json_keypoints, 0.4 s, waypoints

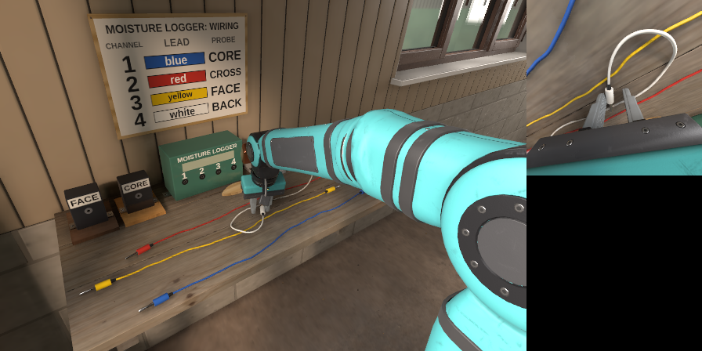R 665 64 20, 26 0 -97, 0 100 0, 31. Camera -3 241 540, 83 -23 -51, -25 -97 2
{"arm": {"points": [633.9, 64.7, 136.3, 664.9, 39.2, 20.4, 664.9, 89.8, 20.3]}}

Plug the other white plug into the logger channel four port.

{"arm": {"points": [631.7, 64.9, 134.8, 664.3, 39.0, 19.4, 665.0, 89.5, 19.4]}}
